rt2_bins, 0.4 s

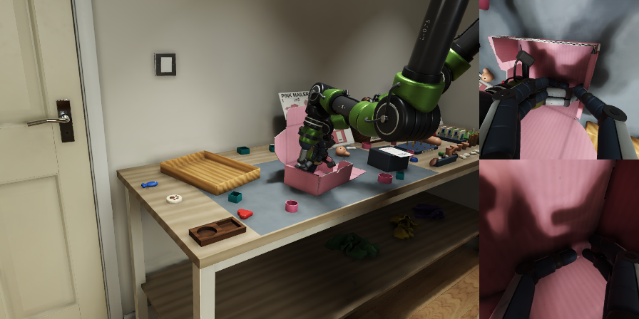R 577 52 796, 11 48 -87, -24 86 44, 16, tips 0 15 128, 12 52 147, -12 44 147. L 514 73 902, 23 -39 -89, -8 91 -42, 38, tips 0 31 148, 12 -24 147, -12 -24 147. Base. Camera -256 910 1277, 78 -54 -32, -56 -83 3

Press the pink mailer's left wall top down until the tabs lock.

0 131 112 164 128 128 128 175 128 128 128 128 128 128 128 117 128 129 133 135 127 127 127 159 128 115 127 128 128 128 128 128 128 128 128 128
